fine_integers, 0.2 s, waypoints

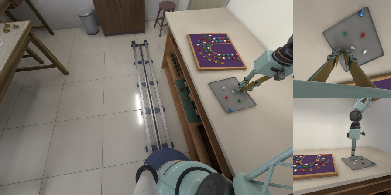R 657 -76 30, 0 0 -100, -16 99 0, 20. Base. Camera 36 242 625, 41 23 -88, 50 -87 0
65728,-7575,2979,-2473,31287,-11,2030,0,0,0

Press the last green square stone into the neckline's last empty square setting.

65742,-7575,2987,-2470,31280,-13,17,-8,-4,0
